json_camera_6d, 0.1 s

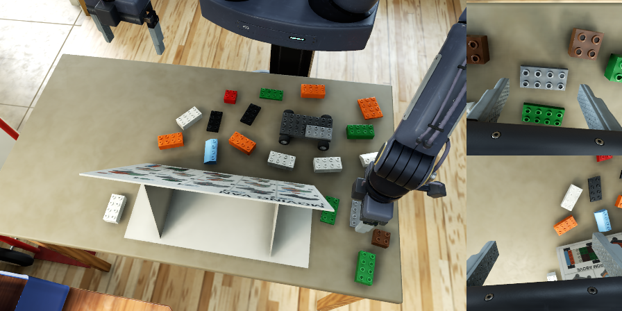R -206 -236 706, 5 46 88, 94 27 -20, 110. L 283 116 743, 5 46 88, -26 86 -44, 80. Base. Camera 773, -5 -46 -88
{"right": {"position": [-0.206, -0.236, 0.706], "rotation": [0.336, -0.843, 0.420, 0.940, 0.275, -0.202], "gripper": 0.110}, "left": {"position": [0.283, 0.116, 0.743], "rotation": [0.965, 0.205, -0.163, -0.256, 0.862, -0.438], "gripper": 0.080}, "base": [0.000, 0.000, 0.000]}

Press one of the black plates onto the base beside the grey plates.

{"right": {"position": [-0.206, -0.236, 0.706], "rotation": [0.336, -0.842, 0.421, 0.940, 0.275, -0.202], "gripper": 0.110}, "left": {"position": [0.283, 0.116, 0.743], "rotation": [0.965, 0.205, -0.162, -0.257, 0.861, -0.439], "gripper": 0.062}, "base": [0.000, 0.000, 0.000]}
